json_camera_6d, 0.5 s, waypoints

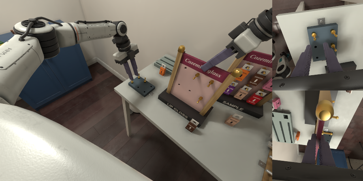R 268 -92 459, -30 37 88, -71 53 -46, 9. L -13 -86 697, 25 71 66, 68 -61 40, 32. Base. Head 28 49. Camera 557, 0 -66 -75
{"right": {"position": [0.268, -0.092, 0.459], "rotation": [0.634, 0.766, -0.106, -0.715, 0.528, -0.459], "gripper": 0.009}, "left": {"position": [-0.013, -0.086, 0.697], "rotation": [-0.690, -0.347, 0.635, 0.679, -0.613, 0.403], "gripper": 0.032}, "base": [0.000, 0.000, 0.000], "head": [0.488, 0.854]}

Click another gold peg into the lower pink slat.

{"right": {"position": [0.268, -0.092, 0.459], "rotation": [0.634, 0.766, -0.106, -0.714, 0.527, -0.460], "gripper": 0.000}, "left": {"position": [-0.021, -0.058, 0.739], "rotation": [-0.736, -0.300, 0.607, 0.647, -0.575, 0.501], "gripper": 0.032}, "base": [0.000, 0.000, 0.000], "head": [0.488, 0.854]}
